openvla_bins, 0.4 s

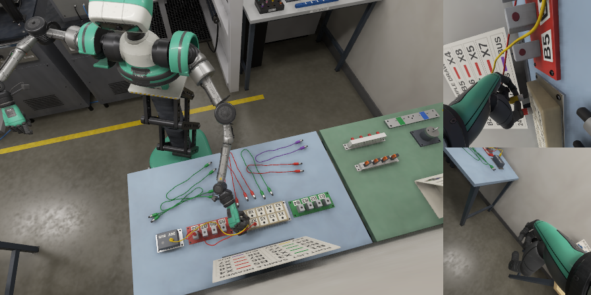R -918 -86 1144, -5 52 85, 48 76 -44, 14, tips 17 26 106, 17 67 108, 6 43 74, -10 40 66, -21 39 59. L 123 360 1066, 85 47 24, 28 -79 54, 3, tips 16 -33 107, 19 -57 109, 7 -45 62, -10 -44 56, -22 -41 51. Base. Camera 2021, -3 -47 -88

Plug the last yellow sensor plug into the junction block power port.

128 128 128 128 128 128 37 128 128 128 128 128 128 128 128 128 128 128 128 128 128 128 128 130 132 128 128 128 0 128 128 128 128 128 128 128 128 128 128 128 128 128 128 128 128 128 128
